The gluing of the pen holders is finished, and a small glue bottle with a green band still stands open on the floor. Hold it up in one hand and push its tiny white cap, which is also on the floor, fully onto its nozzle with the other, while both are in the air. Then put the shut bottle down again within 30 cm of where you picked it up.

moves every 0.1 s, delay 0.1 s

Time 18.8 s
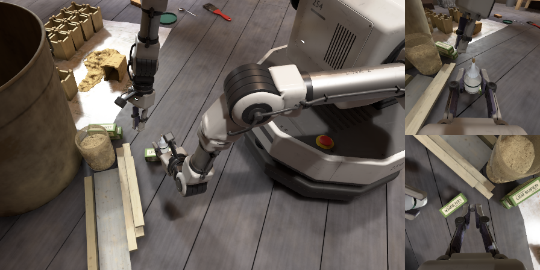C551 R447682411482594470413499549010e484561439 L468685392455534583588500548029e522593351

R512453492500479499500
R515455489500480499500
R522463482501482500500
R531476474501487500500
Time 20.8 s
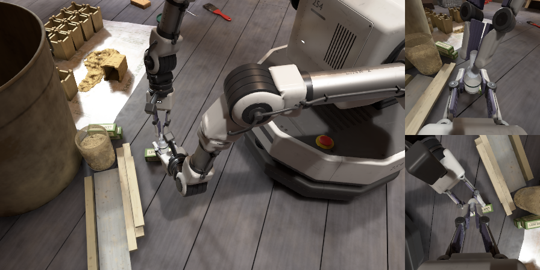C551 R469668391495594466401500514010e503546419 L468685391455534582588500548029e522593351

R500506500
R501508500
R501509500
R501510500
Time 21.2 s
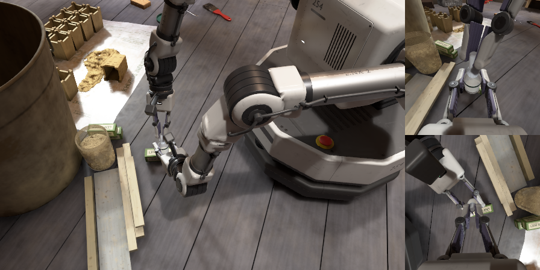C551 R469670391495594466401500514010e502547420 L468686392455535582588499548029e522594351

R501512500
R501513500
hold
hold
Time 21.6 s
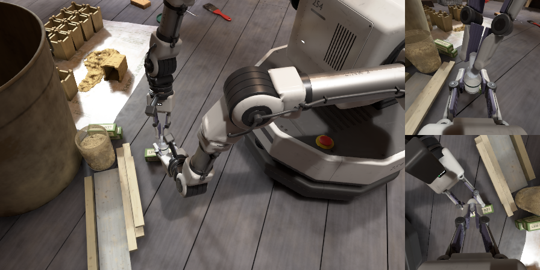C551 R469671391495594465401500514010e501548420 L468687392455535582588499548029e522594351

hold
R501507500
R501503500
R501499499
R501497499
R501496499
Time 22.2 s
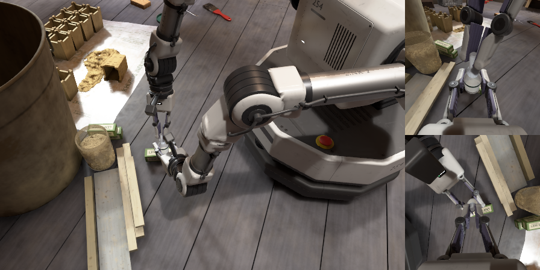C551 R469670391495594466401500514010e502547420 L468686392455535582588499548029e522594351

R501495500
R501495500
hold
hold
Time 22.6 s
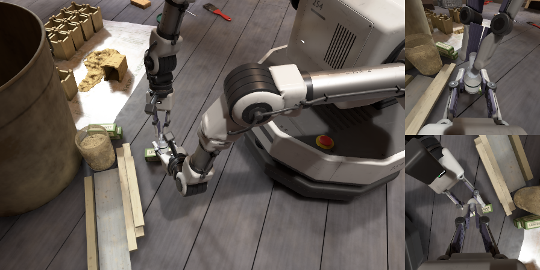C551 R469669391495594466401500514010e503546419 L468684392455534583588500548029e522593351

hold
hold
L500499500500500500500
hold
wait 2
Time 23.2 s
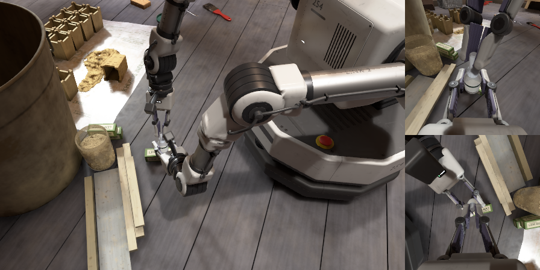C551 R469668391495594466401500514010e503546419 L468684391455534583588500548029e522592351

L500499500
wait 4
L500499500500500500523
hold
hold
hold
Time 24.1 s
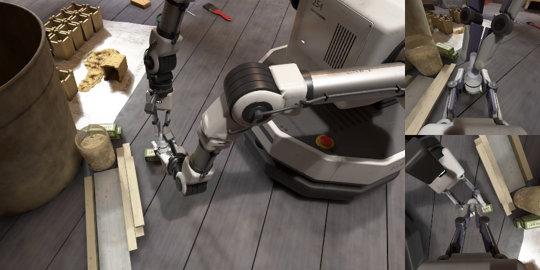C551 R469668391495594466401500514010e503545419 L468684391455534583588500548040e522592351

hold
hold
L502499497
L506499492
L511495483500500500505
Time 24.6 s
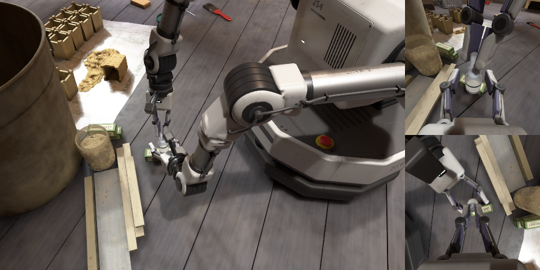C551 R469668391495594466401500514010e503545420 L468684391455534583588500548052e522592350

L516489473
R500500503500501500500 L519485465500500500527
R500500507500503500500 L521484463
R499501514500506500500 L519485467500500500528
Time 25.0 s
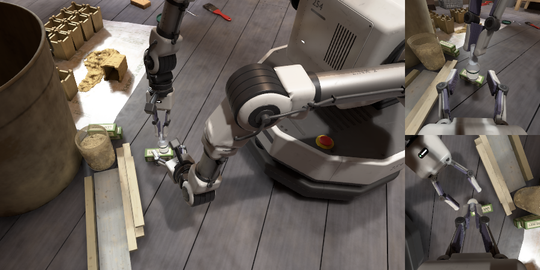C551 R469668391495594466401500515010e503545420 L473681382455534582588500548068e523587343

R498501522500510501500 L514488476
R497503533500513501500 L508493486
R497506543500515500500 L504497494
R497510548500515500500
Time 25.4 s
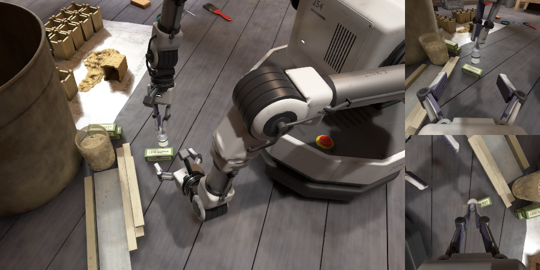C551 R468669400491594467404500526010e499544425 L479676371454534582587500549096e525582335

R496514551501514500500
R496517551501511500500
R496519551501508500500
R496522548501506501500
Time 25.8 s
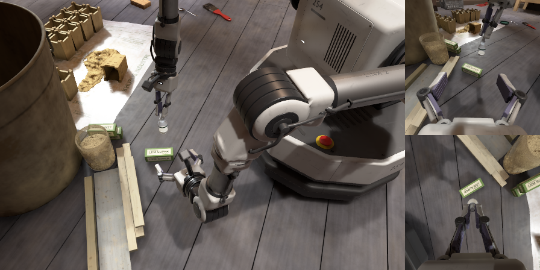C551 R466674419485594468410501543010e488546443 L479676371455534582588500548096e525582334

R496525544501505501500
R497529534501504501500
R498531521
R499528510
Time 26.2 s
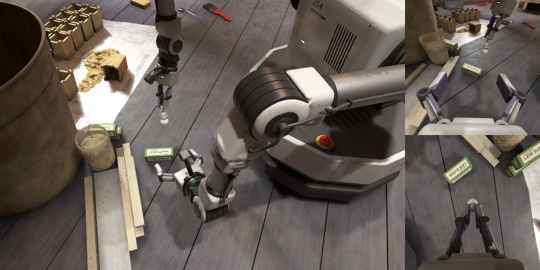C551 R465684436483594469413500550010e479555463 L479676371455534582588500548096e525582334

R499523503
R499516501
R500510500
R500505500
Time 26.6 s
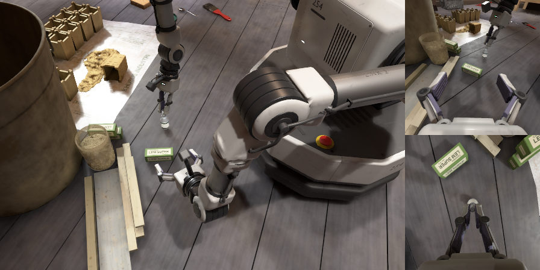C551 R465694438482594470414500550010e476565463 L479676371455534582588500548096e525582334

hold
hold
hold
R501500500
hold
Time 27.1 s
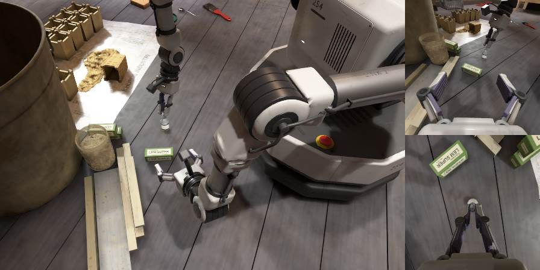C551 R465695438482594470414499550010e476566462 L479676371455534582588500548096e525582334

R500501500
R500499500
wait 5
R500499500500500500520
hold
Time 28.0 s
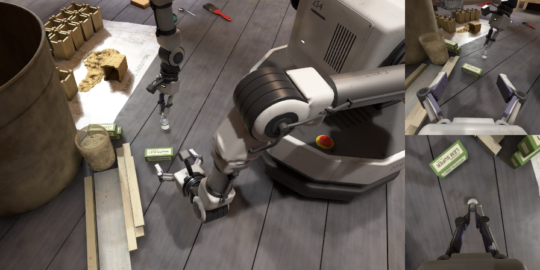C551 R465696438482594470413500550010e476566462 L479676371455534582588500548096e525582334

hold
hold
hold
R502495501
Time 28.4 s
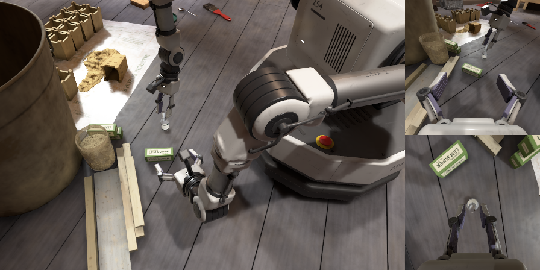C551 R465696438482594470413500550030e476566462 L479676371455534582588500548096e525582334

R503489503
R504479506
R505470509500501500529
R506460511
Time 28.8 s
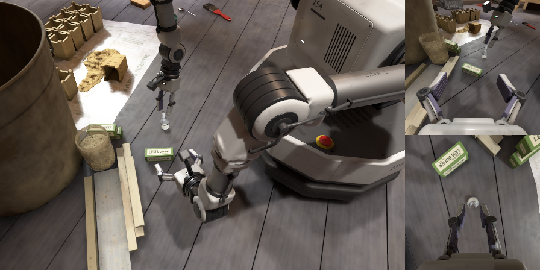C551 R465692439482594470413500550030e476563465 L479676371455534582588500548096e525582334

R507454511500500500540
R507453510500500500534
R506458509500500500522
R504468507
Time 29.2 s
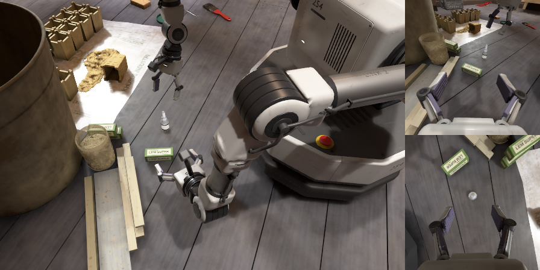C551 R468675443482594470414499551084e482548478 L479676371455534582588500548096e525582334

R503478505
R502488503
hold
R500498500
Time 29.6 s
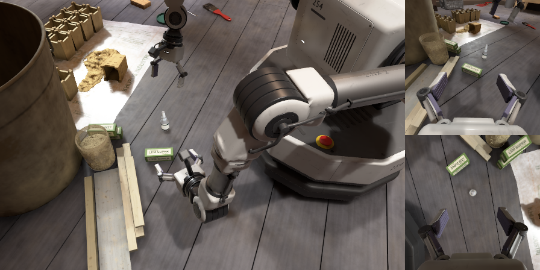C551 R469666446482594470414499551096e487541486 L479676371455534582588500548096e525582334

hold
R500499500
hold
hold
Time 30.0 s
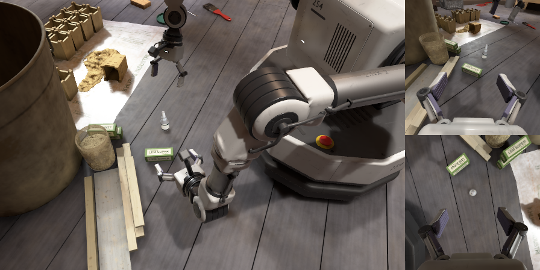C551 R469666445482594470414500551096e487540486 L479676371455534582588500548096e525582334

hold
hold
hold
hold
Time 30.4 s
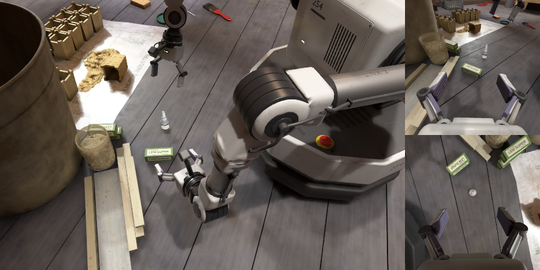C551 R469666446482594470414500551096e487540486 L479676371455534582588500548096e525582334

hold
hold
hold
hold
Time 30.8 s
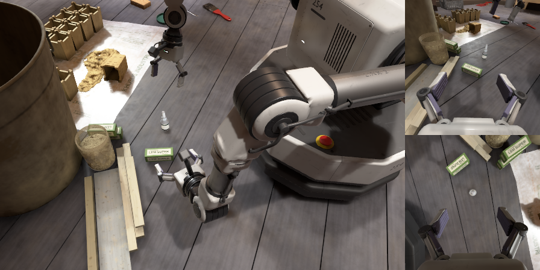C551 R469666446482594470414500551096e487540486 L479676371455534582588500548096e525582334

done
